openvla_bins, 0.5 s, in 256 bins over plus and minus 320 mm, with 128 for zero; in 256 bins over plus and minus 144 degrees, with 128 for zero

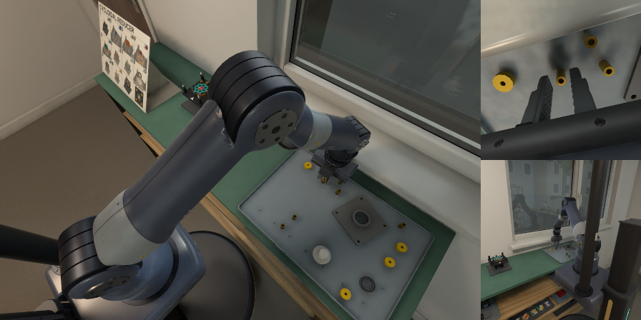R 269 57 711, 8 52 85, 72 56 -40, 24. Base. Camera 691, -7 -51 -86

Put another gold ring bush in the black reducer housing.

128 128 128 128 128 128 0 128 128 128
